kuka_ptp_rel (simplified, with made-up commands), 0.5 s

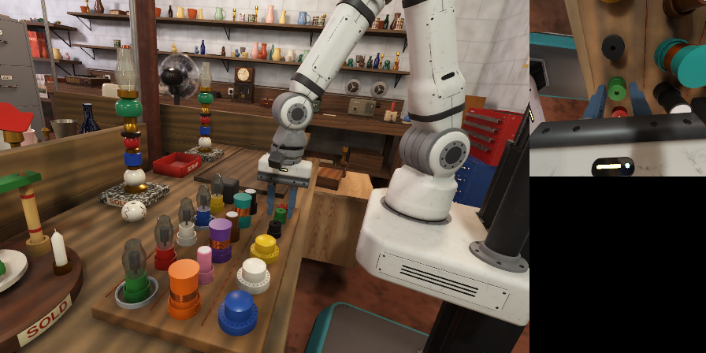R joints -37 17 135 0 28 -65, 348 214 55, 0 0 -100, 98 21 0, 34. Torso joints 384. Camera 167 747 340, 37 -86 -35, -90 -42 9

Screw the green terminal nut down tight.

PTP_REL {A1 -0.04, A2 0.27, A3 -0.28, A4 0.14, A5 0.48, A6 -59.19}
